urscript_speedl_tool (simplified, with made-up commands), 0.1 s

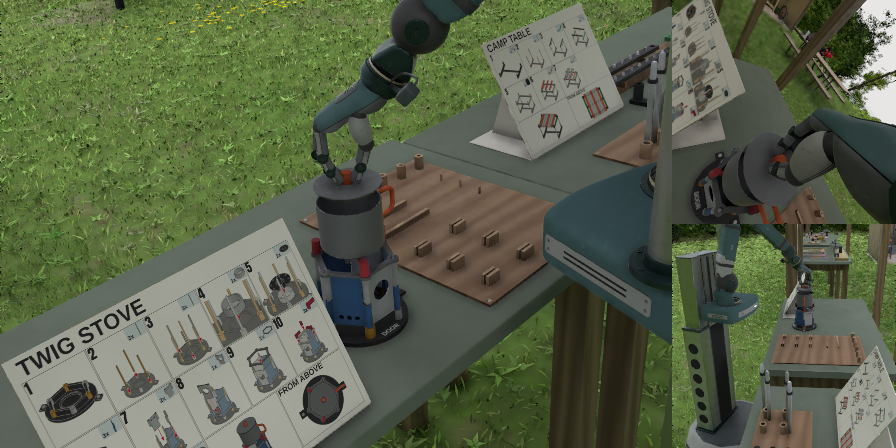R -35 489 1019, 0 100 0, -98 0 21, 10, tips 15 33 124, 21 57 125, 4 59 125. Base. Camera 737, -5 49 87, 100 10 0

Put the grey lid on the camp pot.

speedl(in_tool([0.001, -0.004, 0.026, 0.00, 0.00, 0.00]), a=5)
rq_move(255)
set_thumb([0.000, 0.000, 0.000])
set_index([0.000, 0.000, 0.000])
set_middle([0.000, 0.000, 0.000])
set_base([0.000, 0.000, 0.00])
